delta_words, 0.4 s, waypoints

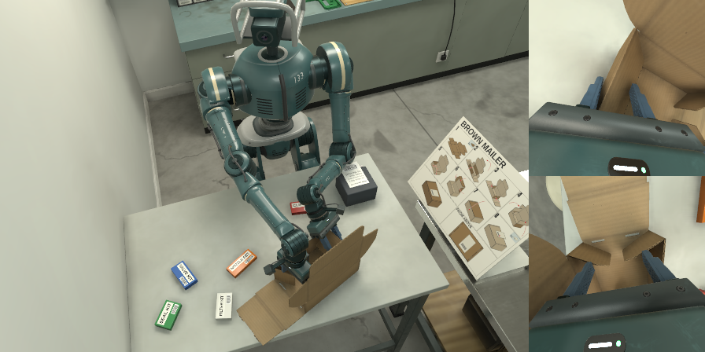R 5 1197 598, -1 100 -1, -65 0 76, 85. L 147 1227 725, 41 78 -48, -62 -15 -77, 48. Base. Camera 1284, -6 76 65, 100 8 0

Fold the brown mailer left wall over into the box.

R left 2 down 13 tipright 1 open 1 L right 17 down 16 near 5 tipaway 11 cw 10 close 20 B500500500
